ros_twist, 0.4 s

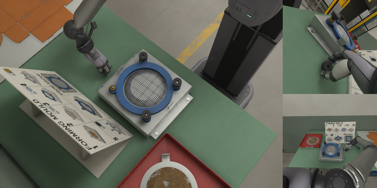R 498 -322 14, 0 0 -100, -1 100 0, 26, tips 13 19 104, 20 58 105, 5 58 105, -9 34 53. Base. Camera 768 176 991, -27 -29 -92, -68 74 -3

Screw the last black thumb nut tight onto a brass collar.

twist: {linear: {x: 0.003, y: 0.010, z: 0.076}, angular: {x: 0.00, y: 0.00, z: 0.00}}
gripper: {position: 0.011}
thumb: {thumb_x: 0.000, thumb_y: 0.003, thumb_z: -0.001}
index: {index_x: -0.001, index_y: -0.005, index_z: -0.003}
middle: {middle_x: 0.000, middle_y: -0.005, middle_z: -0.001}
ring: {ring_x: 0.000, ring_y: 0.000, ring_z: -0.004}
cmd_vel: {linear: {x: 0.000, y: 0.000}, angular: {z: 0.000}}
